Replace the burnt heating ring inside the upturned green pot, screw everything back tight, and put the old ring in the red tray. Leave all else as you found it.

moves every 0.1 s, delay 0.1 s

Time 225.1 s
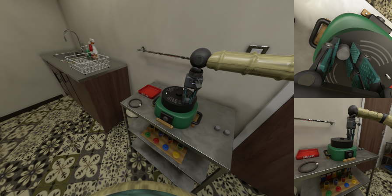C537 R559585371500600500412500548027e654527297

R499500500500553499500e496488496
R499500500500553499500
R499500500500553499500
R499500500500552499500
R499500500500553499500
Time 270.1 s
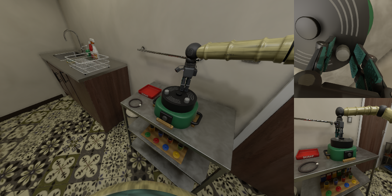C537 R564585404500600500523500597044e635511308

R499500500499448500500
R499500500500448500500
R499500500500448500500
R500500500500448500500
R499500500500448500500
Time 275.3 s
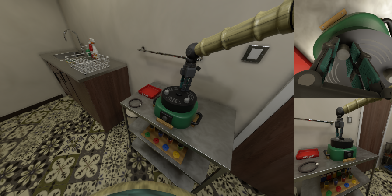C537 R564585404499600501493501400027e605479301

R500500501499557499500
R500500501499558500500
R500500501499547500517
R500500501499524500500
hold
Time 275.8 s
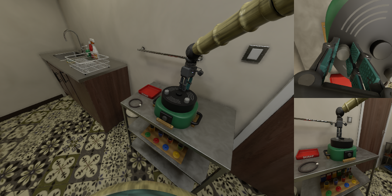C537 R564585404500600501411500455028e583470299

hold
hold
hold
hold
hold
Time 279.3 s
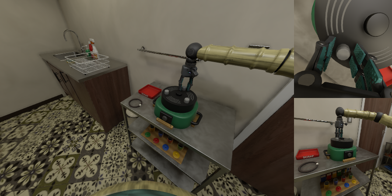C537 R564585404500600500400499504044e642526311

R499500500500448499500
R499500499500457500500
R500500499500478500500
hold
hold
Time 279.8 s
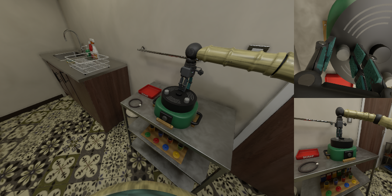C537 R564585404500600500420500440044e643531313

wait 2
R499500500500500500460
R499500500500500500460
R499499500500500500460
R500499500500500500470
hold
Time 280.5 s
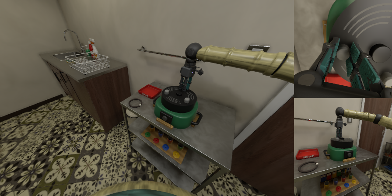C537 R564585404500600500420500440026e643531313

hold
R500499500500510500500
R499499500500531500500
R499499500500546500500
R499500500500552500500
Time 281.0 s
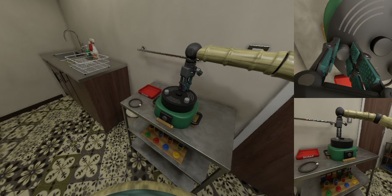C537 R564585404500600500406500467026e642529313

R500500500500552500500
R500500500500553500500
R499500500500553500500
R499500500500552500500
R499500500500552500500
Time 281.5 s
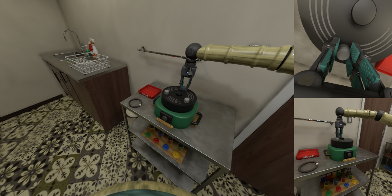C537 R564585404500600500420500560026e640522311

R499500500500553500500
R499500500500552500500
R499500500500553499500
R499500500500553499500
R499500500500553500500
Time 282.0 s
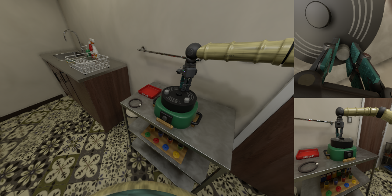C537 R564585404500600500506500600026e637514309

R499500500500554500500
R499500500500554500500
R499500500500555500500
R499500501500554500500
R499500501500555500500
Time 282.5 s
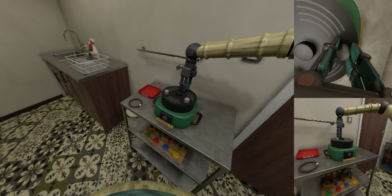C537 R564585404500600500588500547026e632505306

R499500501500555500500
R499500501499555500500
R499500501499556500500
R499500501500555500500
R500500501500557500500
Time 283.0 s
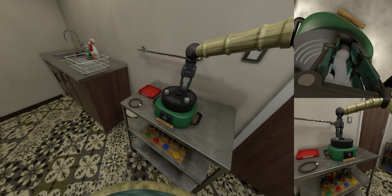C537 R564585404500600500580500440026e620491303

R500500501500558500500
R500500501500557499500
R499500501500557499500e465475495
R500500501500558499500
R500500500500558499500
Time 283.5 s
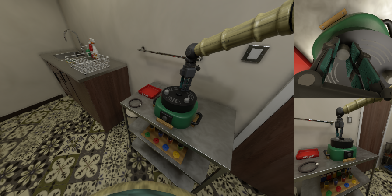C537 R564585404500600500494500400026e608481301

R500499500499557499500
R500499500499557500500e454480498
R499499500500556500518
R499499500500538499500
R500499500499515499500
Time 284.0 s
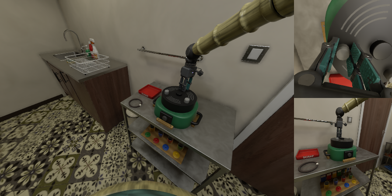C537 R564585404500600501411500454038e586470300

R501500500499503500500
hold
hold
hold
R500500500
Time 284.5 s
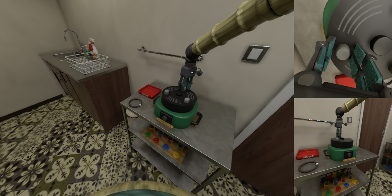C537 R564585404500600500408500460044e582469300

R500500500500491500500
R500500500500469500500
R500500500500450500500
R501501500500443500500
R500501500500443500500
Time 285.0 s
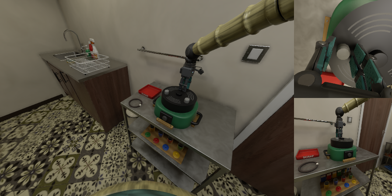C537 R564585404500600500441500419044e591473300

R499499500500443500500
R500500500500442501500
R500500500500443501500
R500500500500443500500e528522504
R499500499500443500500
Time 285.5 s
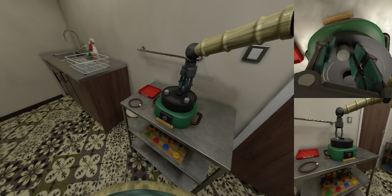C537 R564585404500600500544500410044e613485302

R499500499500443500500
R500501500500444500500
R500501500500445500500
R499500500500445500500
R499499500499446500500
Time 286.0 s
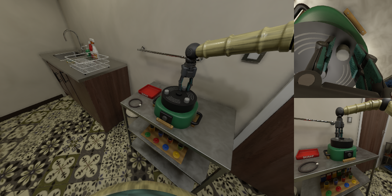C537 R564585404501600500600500495044e626497305

R500500500499446500500
R499501500500446501500
R499500500500446501500
R500500500500445500500
R500500500500446500500
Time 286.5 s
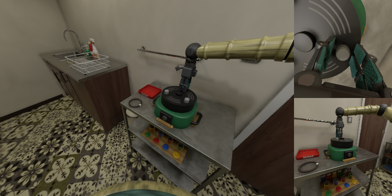C537 R564585404500600500556500583044e634509307

R499500500500447500500
R499500499500448500500
R499500500500447500500
R500500500499448500500
R500500500500448500500
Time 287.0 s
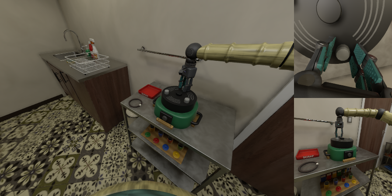C537 R564585404500600500461500592044e639518309

R499500500500448500500
R499499499500448500500
R499499500500448500500
R500500500500448500500
R500500500500448500500
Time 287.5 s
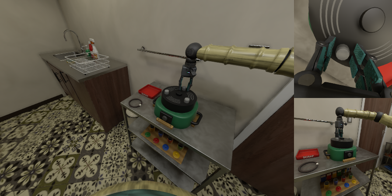C537 R564585404500600500402500519044e642525311

R499500500500447500500
R499500500500448500500
R499500500500464500500
R499500500500484500500
hold
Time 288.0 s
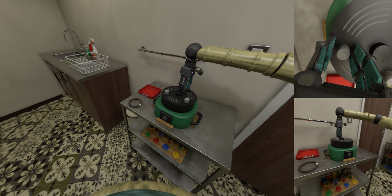C537 R564585404500600500420500440044e643531313

hold
R500500499500501500460
R500500499500500500460
R500500500500500500460
hold
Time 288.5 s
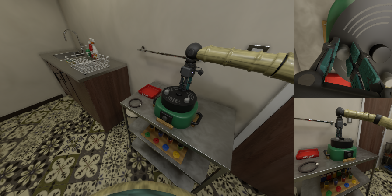C537 R564585404500600500420500440026e643531313

R499499500500501500500
R499499500500516500500
R499499500500538499500
R499500500500550499500
R499500500500553499500
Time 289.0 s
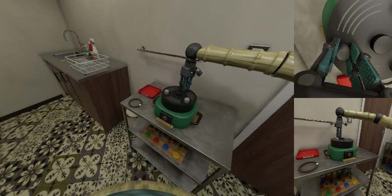C537 R564585404500600500404500473026e643529312

R499500500500554499500
R499500500500554499500
R499500500500553499500
R499500500500553499500
R499500500500554499500
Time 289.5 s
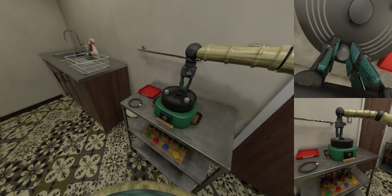C537 R564585404500600500432499573026e640521310

R499500500500554500500
R499500500499554500500
R499500500499554500500
R499500500499554500500
R499500500499554500500
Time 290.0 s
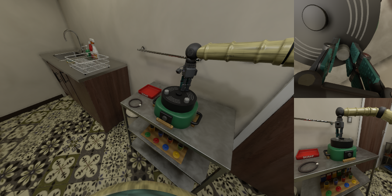C537 R564585404500600501515499599026e637514308

R499500500499554500500
R499500500499555500500
R499500500499555500500
R499500500499555500500
R499500500499557500500
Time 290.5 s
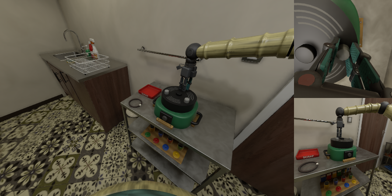C537 R564585404500600501592500540026e631505306

R499500500499556500500
R499500500499556500500
R499500500499557500500
R499500500500558500500
R499500500500558500500
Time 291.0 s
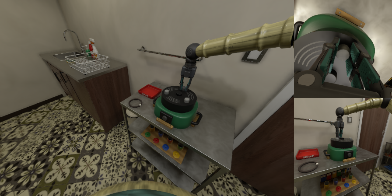C537 R564585404500600500581501441026e622493304

R499500500499557499500
R499500500499558499500
R499500500499558499500
R499500500499557499500
R499500500499558499500
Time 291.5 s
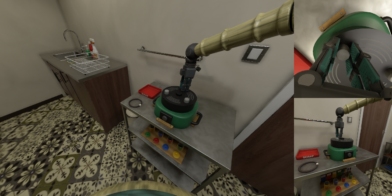C537 R564585404500600500489500401026e608481301

R499500500499558499500
R499499500500555500500e457480498
R499499500500537499500
R499499502500518500500
hold
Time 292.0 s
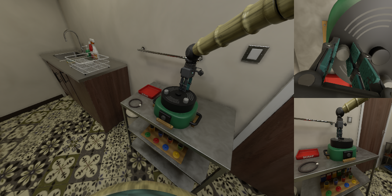C537 R564586404500600500420500440027e590472300

R499499502
R499499502501503500500
R498499502501514500500
R498499502500526500500
R498499502500521500500
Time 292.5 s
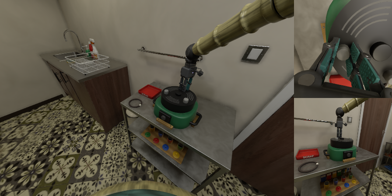C537 R564586404500600500412500453026e587471300

R498499502501510500500
R499499502501503500500
hold
R498499502500501500520
hold
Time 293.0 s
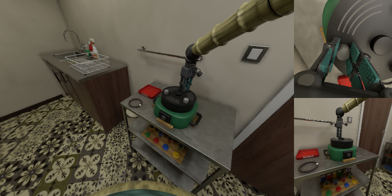C537 R564586404500600500406500466026e583470300

hold
hold
R500498499500499500500
R500488499500492500500
R500477500500483500500
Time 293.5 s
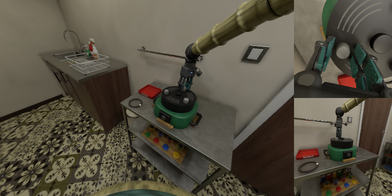C537 R564585404500600500406500465046e582470300

R499477499500468500500
R497486498500453500503
R494493499500447500500
R492496498500445500500
R491497497500445500500
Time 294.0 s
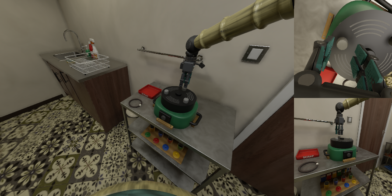C537 R562576404500600500456500410049e596473297

R491499496500444500500
R490501497500444501500
R490501497499445501500
R490501496500445500500e521520508
R490501496500445500500e519519507
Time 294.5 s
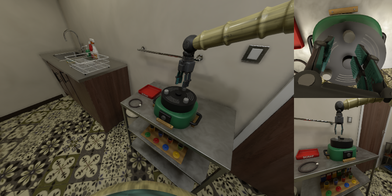C537 R557576402500600500557500418049e613484300

R490500496500445500500e518521509
R490500497500444500500e517522509
R490501497500445500500e515521509
R490501497499445500500e514521510
R490500497499444501500e513520510
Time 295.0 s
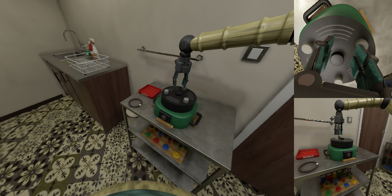C537 R552576400501600501600499507049e623494305

R490501496499444501500
R490501496500445500500
R490501496500445500500
R490500497500445500500
R490500497500445501500
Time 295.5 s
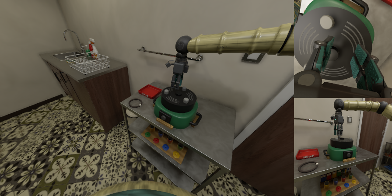C537 R547576398500600500543500590049e628505310

R490501497499445500500
R490501496500444500500
R490500497500445500500
R490500496500446500500
R490501496499444500500
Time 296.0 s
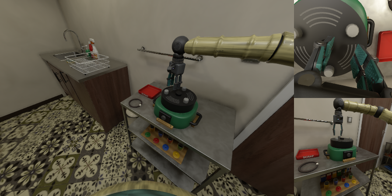C537 R541576396500600501444500583049e631515315

R490501497499445500500
R490501497500445500500
R490500496500444500500
R490500496500444500500
R490501497499445500500
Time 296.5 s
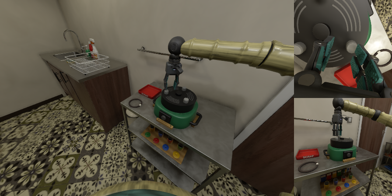C537 R536577394500600500400500492049e631523320

R490501497499445500500
R490500497500447500500
R494500498500465500500
R498500499
R499500500500498500500
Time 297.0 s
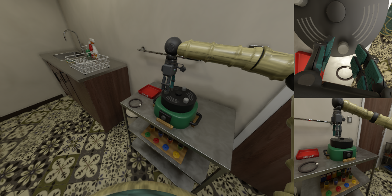C537 R532577393500600500438500422049e630529324

hold
hold
R498509500
R497519501
R498520502
R499515501500500500460
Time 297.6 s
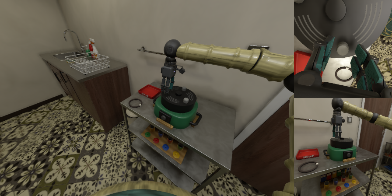C537 R531581393500600500438500421049e630531325

R499507499500500500460
R499502499500500500460
R500500500500500500490
R500500500500500500490
R500500500500500500490
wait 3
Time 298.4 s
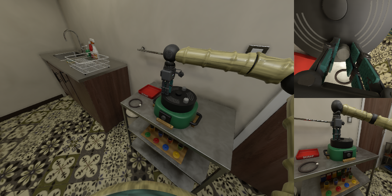C537 R531585393500600500438500421026e630532326

hold
R500500500500522500500e500498499
R500500500500545500500
R500500500501553500500
R500500500501554500500
R500500500500553500500
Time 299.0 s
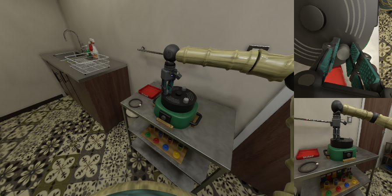C537 R531585394500600500402500483026e630527324

R500500500500553500500
R499500500500553500500
R499500500500553500500
R499500500501554500500
R499500500501553499500
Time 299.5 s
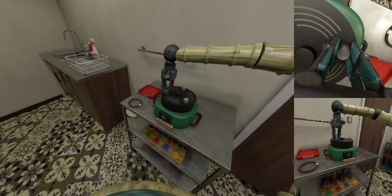C537 R531585394500600500425500566026e628520321

R499500500500553499500
R499500500500554500500e493485495
R499500501500553500500
R499500501500553500500
R499500501500554499500
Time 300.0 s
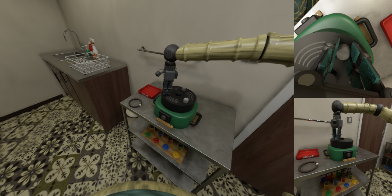C537 R531585393500600500515500599026e624511318

R499500501500554499500
R499500501500553499500
R499500501501554500500
R500500501501556499500
R500500501500556499500
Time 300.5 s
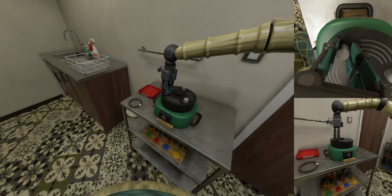C537 R531585393500600500596500529026e616497313

R500500501500556499500
R500500501500556499500
R500500501500556499500
R500500501500556499500
R500500501500556499500
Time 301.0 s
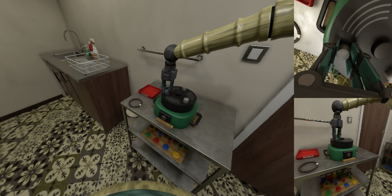C537 R531585393499600500579501439026e607487308

R500500501500555499500e464473488
R500500501500556499500
R500500501499556499500
R501500501499557499500
R500500501499556499500
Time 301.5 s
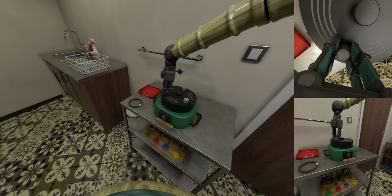C537 R531585393499600500487500401026e589473302

R500499501500551499500
R500499501501531499500
hold
R499499500
hold
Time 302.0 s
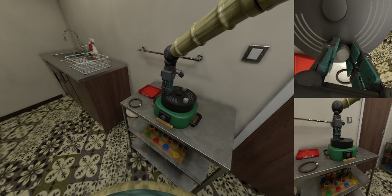C537 R531585394500600500436500423027e574467298

R499499500500506500500
R499499500500519500500e499499500
R499499500500526500500
R500499500500518500500
hold
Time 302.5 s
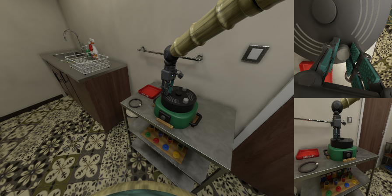C537 R531586394500600500420500440026e573466298

hold
R500499500500501500520
hold
hold
hold
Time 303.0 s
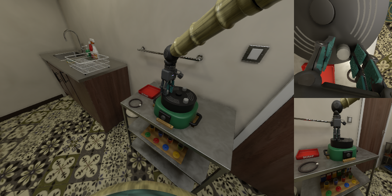C537 R531585394500600500418500443046e572466298

R499500499
R496487501500497500500
R491468503500491500489
R474470510500482500500
R454486518500473500500
R441500525500468500500
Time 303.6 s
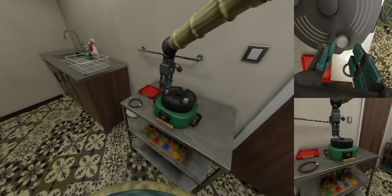C537 R526576396500600500427500432035e572466298

R438502526500467500500e493531543
R439501524500467500500e492534544
R441502524500467501500e480532540
R439508524500466501500
R440516523500467501500
